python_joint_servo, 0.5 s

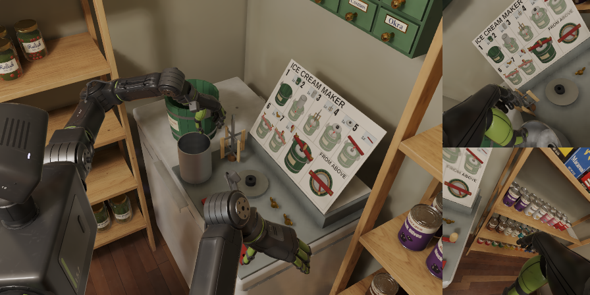R joints 101 25 -76 98 -113 95 -111, 524 -52 1111, 0 0 -100, 100 0 0, 96, tips 15 -12 123, 21 106 124, 4 106 125, -13 107 122, -28 104 102. L joints 4 83 20 119 66 -90 48, 409 454 1055, 1 -1 -100, -90 -43 0, 46, tips 15 -18 124, 21 -78 125, 4 -79 125, -12 -77 122, -28 -79 109. Torso joints 404. Base. Camera 384 -481 1852, 5 72 -69, 100 -7 0
right.servo_j([1.755, 0.436, -1.333, 1.706, -1.977, 1.654, -1.938])
right.gripper.move(0.096)
right.move_thumb(0.015, -0.012, 0.123)
right.move_index(0.021, 0.106, 0.124)
right.move_middle(0.004, 0.106, 0.125)
right.move_ring(-0.013, 0.107, 0.122)
right.move_little(-0.028, 0.104, 0.102)
left.servo_j([0.065, 1.444, 0.343, 2.079, 1.149, -1.565, 0.844])
left.gripper.move(0.046)
left.move_thumb(0.015, -0.018, 0.124)
left.move_index(0.021, -0.078, 0.125)
left.move_middle(0.004, -0.079, 0.125)
left.move_ring(-0.012, -0.077, 0.122)
left.move_little(-0.028, -0.079, 0.109)
torso.move(0.404)
base.move(0.000, 0.000, 0.000)

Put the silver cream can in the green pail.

right.servo_j([1.756, 0.436, -1.333, 1.708, -1.977, 1.655, -1.937])
left.servo_j([0.069, 1.394, 0.322, 2.095, 1.088, -1.583, 0.840])
left.gripper.move(0.040)
left.move_thumb(0.015, -0.019, 0.124)
left.move_index(0.021, -0.073, 0.125)
left.move_middle(0.004, -0.074, 0.125)
left.move_ring(-0.013, -0.075, 0.122)
left.move_little(-0.028, -0.077, 0.109)
